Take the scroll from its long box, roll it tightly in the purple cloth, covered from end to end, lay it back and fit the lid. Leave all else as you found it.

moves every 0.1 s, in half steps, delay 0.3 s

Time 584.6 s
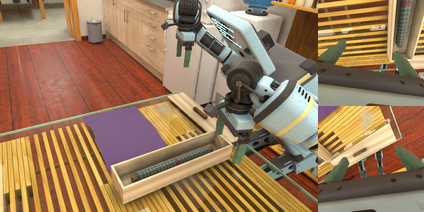C532 R530595494500600499481501598110e544576561 L555613381499600500481500598110e616594348

hold
R502494500 L500494500
R502482500e506482501 L502482500e502484500
R504466501e510466501 L504468501e506468503
R504454501500500502500e510456499 L504454501500500502500e505458505
R502450500e511454495 L502448500e501454506
R500450500e511454495 L498450500e501454506
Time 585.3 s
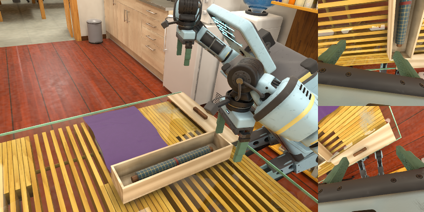C532 R531590494500600499481501598110e545572561 L556609381499600500481500598110e616590349

R498456500e510458497 L498458500e501456504
R498462500e508460499 L500462500e501460504
R500460500e508458499 L500458500e501458504
R500458500e510456499 L500456500e501456504
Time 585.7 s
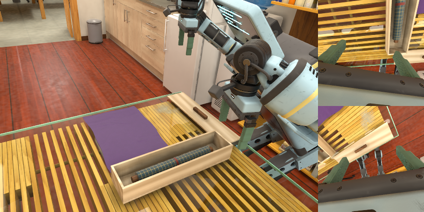C532 R531581495499600499481500598110e547565560 L556599381499600500481499598110e617583350

R498458500e508458497 L500458500e501456504
R498460500e508458497 L498460500e501458504
R498462500e508458497 L498462500e501458504
R498466500e506462499 L498466500e501460504
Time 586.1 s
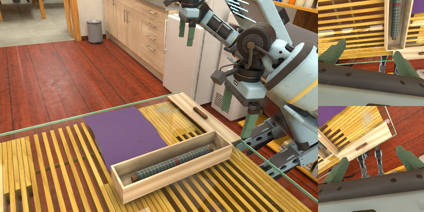C532 R531571495499600500481500598110e549553560 L556589381499600500481500598110e617571351

R498476500e504468501 L498476500e504464503
R498488498500500498500e502482502 L498490500500500498500e502480500
R498500500
hold
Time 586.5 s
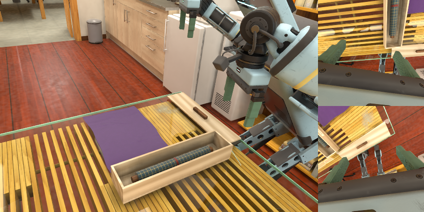C532 R531564494499600500481500598110e550547559 L556582381499600500481500598110e617565352

hold
hold
hold
B504497504
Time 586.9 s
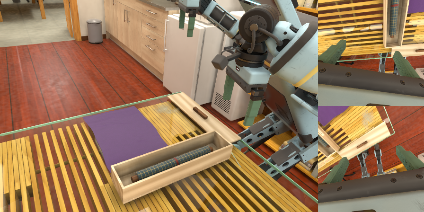C532 R530564494501600500481500598110e550544559 L555582380500600500481500598110e618562352

B511490511
B520482520
B528476528
B533472533
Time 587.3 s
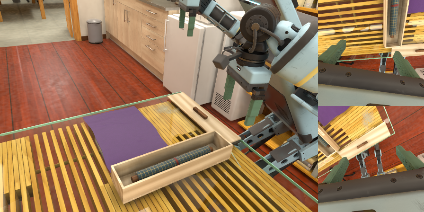C532 R530563494500600500481500598110e550544559 L556582380499600500480500598110e618562352

B536470536
B535470536
B532472533
B527477528
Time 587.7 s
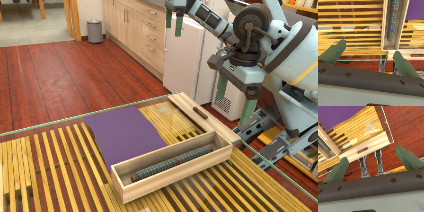C532 R513563490500600500471500596110e526544557 L550582380499600500470500595110e615562358

B520483520
B510491510
L504500499
hold
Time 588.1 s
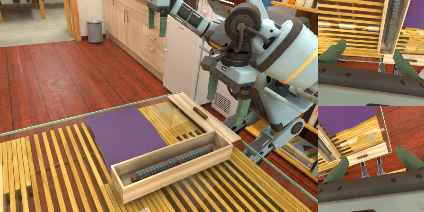C532 R499564486501600500463500593110e507544554 L546582379500600500462500593110e613562363

hold
R498500500
hold
hold
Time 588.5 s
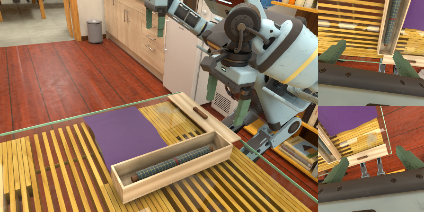C532 R500563486500600500462500593110e506544554 L546582379499600500462500592110e613562363

hold
hold
hold
L493512507500498502495
L486526514500498502485
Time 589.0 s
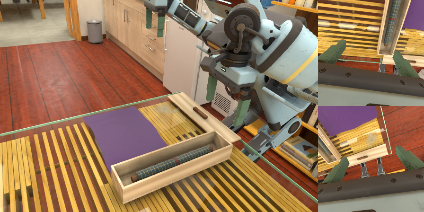C532 R499563486500600500463500593110e506544554 L546582379499600500462500592110e613562363

L477542523497496504500
L468556530497494506488
L462566537497492506500
L458572539497492508488
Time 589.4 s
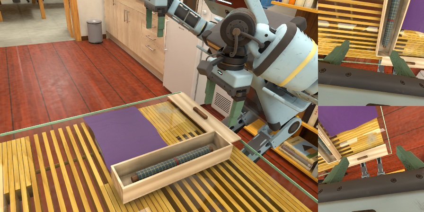C532 R499563486500600500463500593110e506544554 L544586381498600500461499592095e612563363

L458572541497494508500e475512503
L458572541497494508489
L462566537495492507500
L465562533497494508496
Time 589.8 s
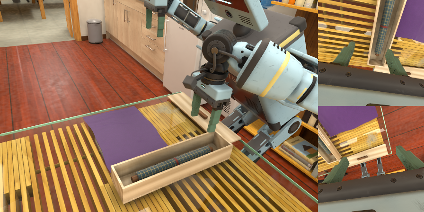C532 R499563486500600500463500593110e506544554 L535600389494600497456500590071e608567363

L472548526499496506500
L481532518499496504500
L491514509
L497504504
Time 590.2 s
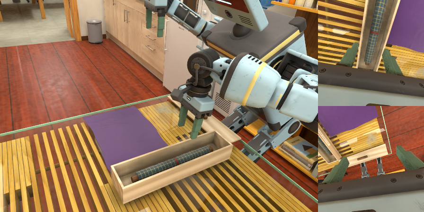C532 R499563486500600500462500593110e506544554 L527615398489599494451500587056e600571364

hold
hold
L496518497501500496497
L493540495503500492500
L487564492508500487496e481520503
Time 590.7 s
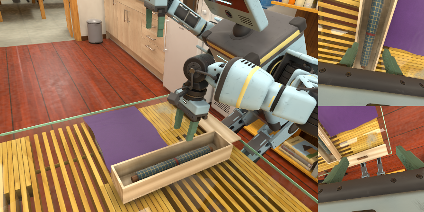C532 R499563486500600500462500593110e506544554 L526617399488599494450500587056e599572364

L483576490508500485495
L487578492508500489500
L493574495505500493500
L497566495
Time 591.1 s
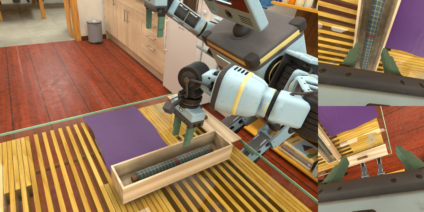C532 R499563486500600500463500593110e506544554 L524625398493600496450500587049e596574365

L498560498
L500552502e496514501
L500542502
L500524500
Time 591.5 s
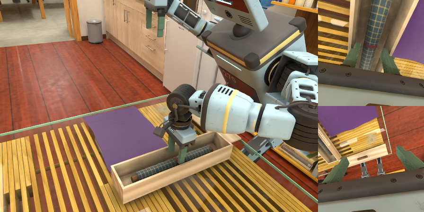C532 R499563486500600500463500593110e506544553 L522643396500600500450500587048e592583365

hold
hold
L500500500500500500486
hold
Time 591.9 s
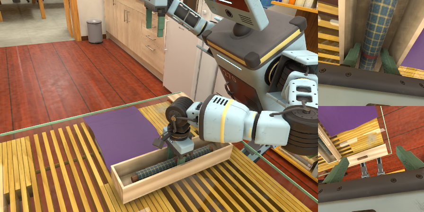C532 R499563486500600500463500593110e506544554 L522650397500600500450500587048e592584366

hold
L500500500500500500494
hold
L500500500500500500493
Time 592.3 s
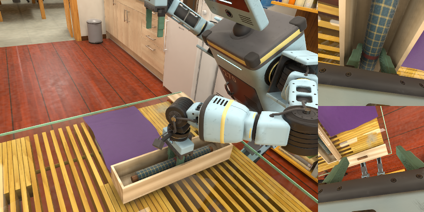C532 R499563486500600500463500593110e506544554 L522650396500600500450500587038e592584366

L500500500500500500504
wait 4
L500482500
L500460500
L500432500
L498414502
L488418510500508500500
L477438521500518498500e474468515
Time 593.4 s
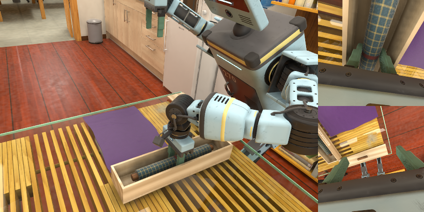C532 R499563486500600500463500593110e506544554 L522645396500600500450500587038e592582365

L465468531500532498500
L456488538500546500500
L449498545500552502500
L447500547500552502500
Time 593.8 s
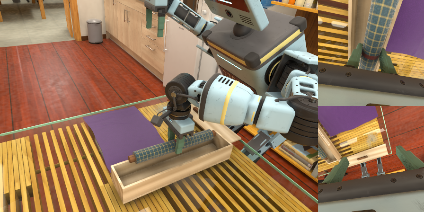C532 R499563486500600500463500593110e506545553 L519629399500600500458500591038e587576369

L447502549500552500500
L447502549500552500500e443496545
L445502549500554500500
L445500549500554502500
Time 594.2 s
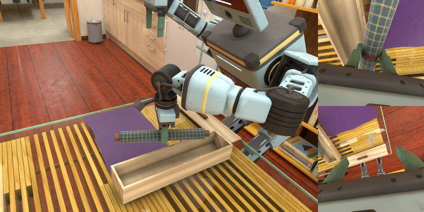C532 R499563486500600500462500593110e506544553 L509629408500600500491500600038e578576374

L447502549500554500500
L447502549500552500500
L449504545500552500500
L451504544500552502500e460504555
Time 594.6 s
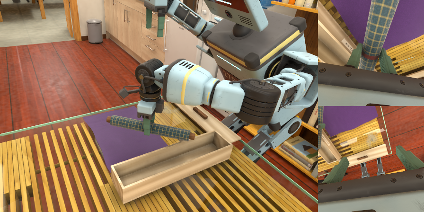C532 R499563486500600500463500593110e506544553 L496629420500600500536500593038e563577387

L456506540502548502500e466500552
L459512537500542502500
L456532538500536500500
L454548542500532500500
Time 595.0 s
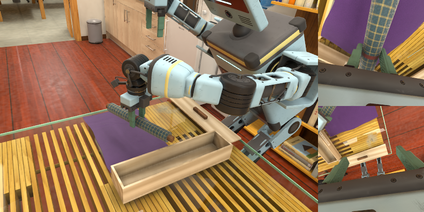C532 R499563486500600500463500593110e506544554 L485630430500600500568500573038e554578399

L461544535500524500500
L475532523500518502500
L488518510
hold
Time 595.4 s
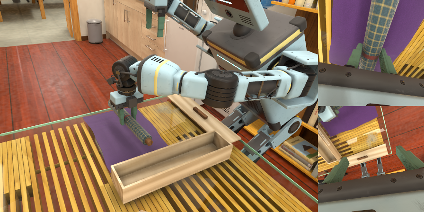C532 R499563486500600500463500593110e506544554 L477637437501600500584499555038e549582410

hold
hold
L500510500
L500524500
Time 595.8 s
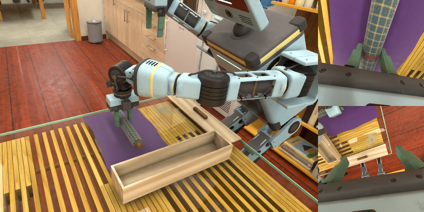C532 R499563486500600500462500593110e506544554 L473641440500600500588500548038e546585416

L500538500
L500542500
L502534500
L502522500
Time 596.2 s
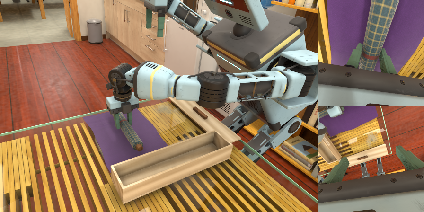C532 R499563486500600500462500593110e506544554 L473645440500600500588500548038e546586416

L500510498
L500504500500500500518
hold
hold
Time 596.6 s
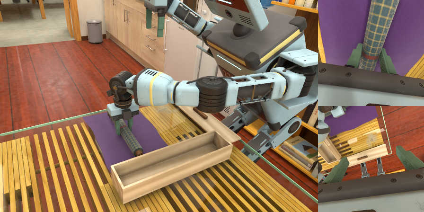C532 R499563486500600500463500593110e506544554 L474652440500600500588500548038e546590416

hold
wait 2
R500500500500500500460 L500482500
R500500500500500500460 L502462498e501472494
R500500500500500500460 L515444494500500500497
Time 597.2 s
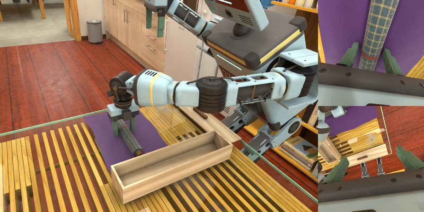C532 R499563486500600500463500593110e506544554 L474652440500600500588500548056e546591416

R500500500500500500460 L534442489500500500491
R500500500500500500460 L559462482
R500500500500500500468 L582486475500500498494
L597502469500500500500e558494401
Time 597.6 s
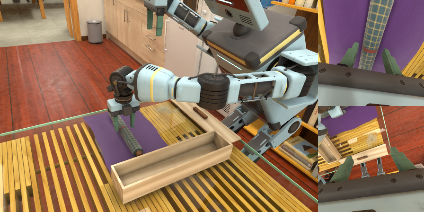C532 R499563486500600500463500593072e506544554 L476643440500600500588500548048e549584410

L601512470500500500494e563494410
L599518469500500500500
L591520472500500502497
L576524476498500502500
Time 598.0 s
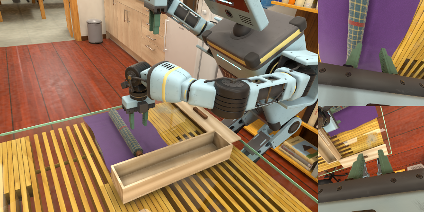C532 R499563486500600500463500593033e506544554 L491640435499600499588501548041e557582395

L553516483
L527508492500500500500
hold
L502500500
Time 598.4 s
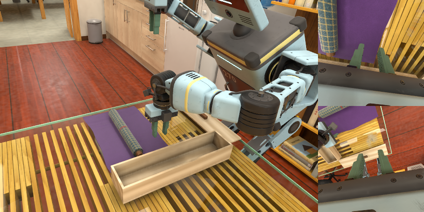C532 R499563486500600500463500593033e506544554 L511644428497600498588503548032e572584378

hold
L500500500
R500502498500502500500
R496510497500506500500
R488522496500514500500
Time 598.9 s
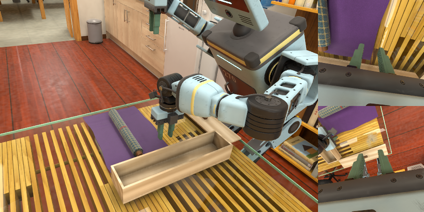C532 R499563486500600500463500593033e506544554 L514645428497600498588503548032e573584377

R481536493500524500500
R477550491500532502500e484530498
R475560488500540502500e480540499
R471572488500546502500e480542501
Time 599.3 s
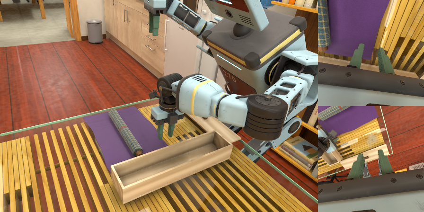C532 R497566485500600500470500595033e505546554 L514645428497600498588503548032e573584378

R469580490500550502500e480546501
R471590490500554502500e479552503
R473596490498556502500e481554507
R477598493498558502500e482556510
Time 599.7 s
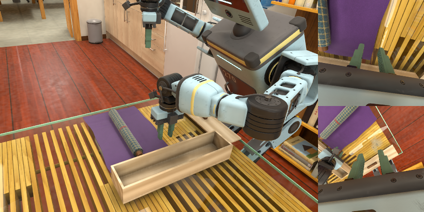C532 R492580483499600500501500600033e501555554 L514645428497600498588503548032e573584378

R483598494498558502500e483558504
R486598496498556502500e487556506 Le500500500
R490596497498554502500e489554509 Le500504500
R494590499498550502500e492552511 Le500496500
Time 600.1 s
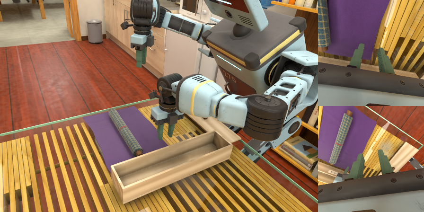C532 R486601481498600500542501591033e497567555 L514645428497600498588503548032e573584377

R500580498498544502500e495544509
R504570501498538500500e495544505
R504560501498532500500e497536508
R502548502498526500500
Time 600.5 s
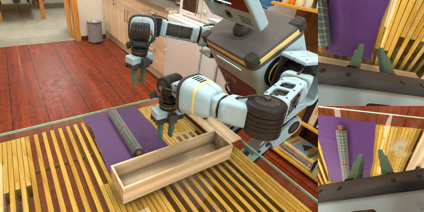C532 R484619480497600500571502571033e495576556 L514645428497600498588503548032e573584377

R504530501498518500500
R504518501498510500500
R502508500
R500502500
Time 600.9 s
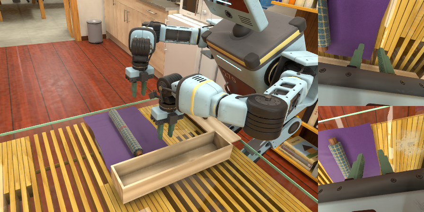C532 R485634481497600499587503550033e494584558 L514645428497600498588503548032e572584378

hold
hold
R500518500 L500510500
R500536500 L500522500
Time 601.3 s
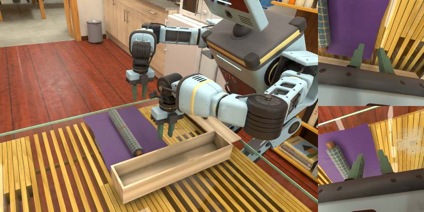C532 R485635481497600498588503547033e494585558 L514645428497600498588503548032e572584378

R498554500 L500528500
R498560500 L500526500
R500560500 L500524500
R500552498 L500524500
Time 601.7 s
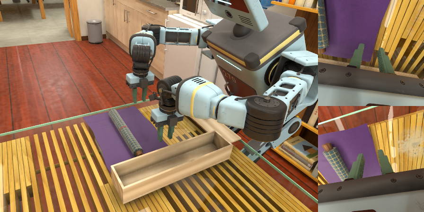C532 R485642481497600498588503547033e494589558 L514649428497600498588503548032e572586378

R500540498 L500522500
R500528500 L500516500
R500514500 L500512500
hold
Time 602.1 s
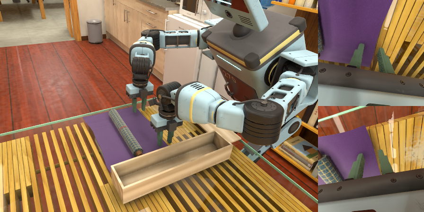C532 R485652480497600498588503547033e495593558 L514653428497600498588503548032e572588378

hold
R496508499500500500492 L496508499500500500492e498496502
R492504497500500500482 L492504497500500500482
R487504494500500502500 L489504494
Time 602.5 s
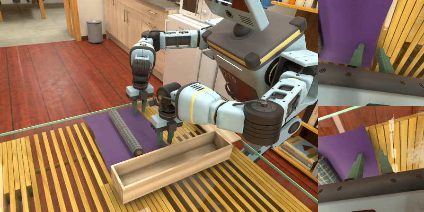C532 R485654480497600498588503547033e495595558 L514653428497600499588503548032e572588378

R489504494500500500492 L491504495498500500493
R488504496 L491504495
R490504497 L491504495500500500500
R492504497 L491504493
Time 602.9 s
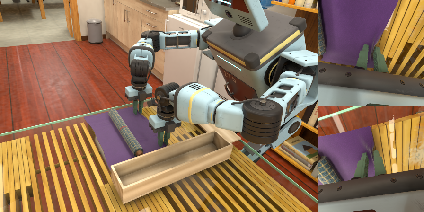C532 R484654479497600498588504548008e495595557 L512653427497600499588503548008e572588378

R492504497 L493504495
hold
hold
hold
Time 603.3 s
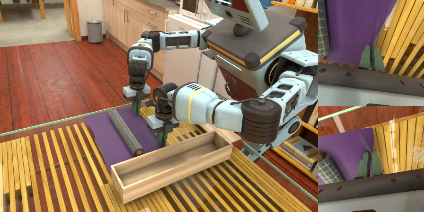C532 R482654479497600498588503547006e495595556 L510653426497600498588503547006e571588379

R498488500502500500500 L496488497
R494472497 L493470495
R481454489497500504495 L481452489497500504495
R470446484495500507500 L470446484495500507500
R457448476494500511500 L457450476494500511500
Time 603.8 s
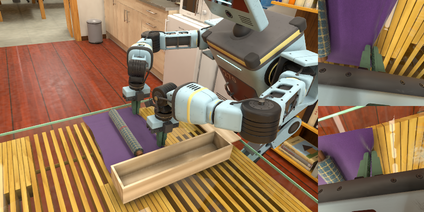C532 R481652478497600499588503547005e495593555 L510652426497600498588503548005e571586379

R446458470494500513500 L444460470494500513500e490474511
R436472465492500517500 L434474465492500515500
R431484462489500519500 L430484464489500519500
R434500465489500521500 L434500465489500521500
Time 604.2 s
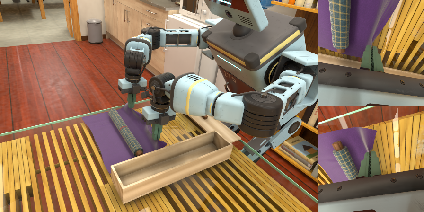C532 R474642474491599495588510547002e495588551 L502641422491599495587510547002e570581380

R442512468489500521500 L442512468489500521500
R453522473492500517500 L453522475492500517500
R464526481492500511500 L462526481494500511500
R474526486495500507500 L474526486495500507500
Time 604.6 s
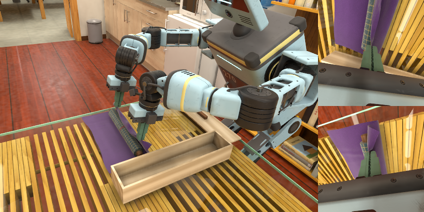C532 R461639468479597490586523546002e495587547 L489638415480597489586523546002e567581383

R483524492 L483526492e493506507
R493516495 L493516495
R498506498500500502511 L498504498500500502511
R500500500
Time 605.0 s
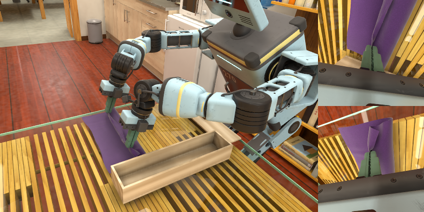C532 R453644463471594485583533545002e496591544 L481643410471594484583533545002e565584384

hold
L500500500
R498500500500500500504 L498502500500500500505
R492506497 L492506497
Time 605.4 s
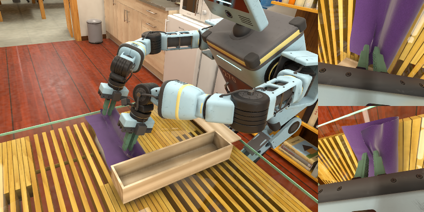C532 R452646462469594484583534545013e496592543 L480645410470594484583534545013e565584385

R487514492500500500506 L487514492500500500505
R482518487 L479518489
R478516487500500500508 L477516489500500500508
R474508486498500500500 L473506488
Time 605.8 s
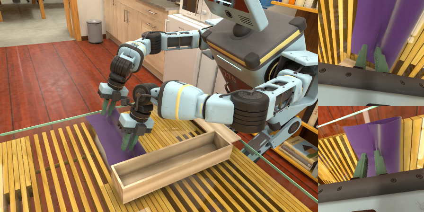C532 R451646462469594484583534545017e496592542 L479646409470594484583534545018e565585385

R476492486498500502508 L476490486497500504508
R489466492497500508500 L489466494497500508500
R506446503494500511511 L506446503495500509511
R528442518492500513500 L530442514492500513500
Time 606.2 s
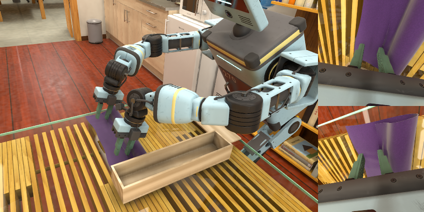C532 R446649459470594484583534544037e498593536 L474649406470594483582534545037e562587388

R543452524492500517505 L545450524492500517505e535468465
R543466524492500515500e491478561 L543466522492500515500e533472468
R532476517495500509500 L530478516495500509500
R515488508497500504500 L515490508497500504500
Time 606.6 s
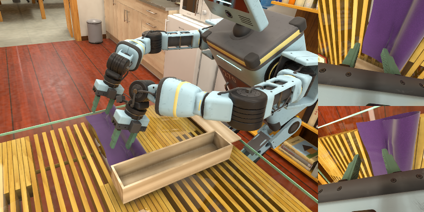C532 R449639461462590480579543543055e495588546 L477638408462590479579543543055e567581383

hold
L500500500
hold
hold
